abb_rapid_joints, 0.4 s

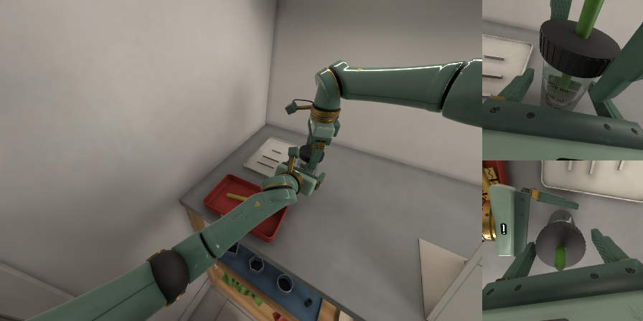R joints 120 18 -122 61 -89 93 105, 627 -168 116, 0 0 -100, 99 -13 0, 92. L joints 49 -10 -49 76 8 -47 -140, 630 -170 52, 78 -54 -31, -57 -82 0, 92. Torso joints 263. Base. Camera 183 7 448, 77 7 -64, 9 -100 0
T_ROB_R: MoveAbsJ [120.4,17.5,-121.7,61.3,-88.8,93.4,104.8], vmax, fine, tool0;
T_ROB_R: g_MoveTo 92.1;
T_ROB_L: MoveAbsJ [49.1,-10.4,-49.1,75.6,7.6,-46.8,-139.6], vmax, fine, tool0;
T_ROB_L: g_MoveTo 92.0;
Set_torso [263.3];
Set_base [0.0,0.0,0.0];

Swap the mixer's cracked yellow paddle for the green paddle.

T_ROB_R: MoveAbsJ [122.0,17.3,-121.7,60.7,-88.5,95.4,103.3], vmax, fine, tool0;
T_ROB_L: MoveAbsJ [49.1,-10.4,-49.1,75.9,7.7,-47.2,-139.6], vmax, fine, tool0;
